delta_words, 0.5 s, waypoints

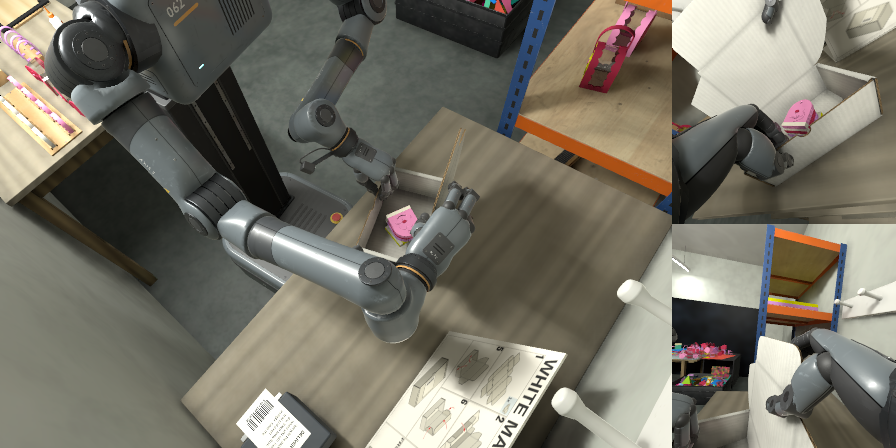R 85 642 368, 15 61 78, 74 -59 32, 54, tips 17 12 124, 27 82 125, 6 82 124, -13 40 66. L -19 812 510, 12 99 -7, -91 14 39, 0, tips 16 -39 123, 24 -52 123, 6 -51 125, -13 -42 57. Base. Camera 869, -13 87 47, 99 15 0

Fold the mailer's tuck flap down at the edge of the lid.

R left 4 up 5 away 2 tipnear 8 tipright 20 open 1t500500500i500500499m500501501r500500500 L down 6 tipaway 0t505470485i499514493m500517490r500501500 B500500500
